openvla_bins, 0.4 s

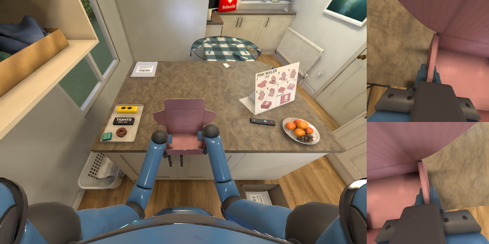R 128 104 833, -1 26 97, 100 -2 1, 13. L -112 115 837, -1 18 98, 100 -1 1, 13. Base. Head 0 52. Camera 1663, 0 -62 -78

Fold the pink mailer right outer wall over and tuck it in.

128 140 143 138 129 129 26 128 128 128 128 128 128 0 128 128 128 128 128
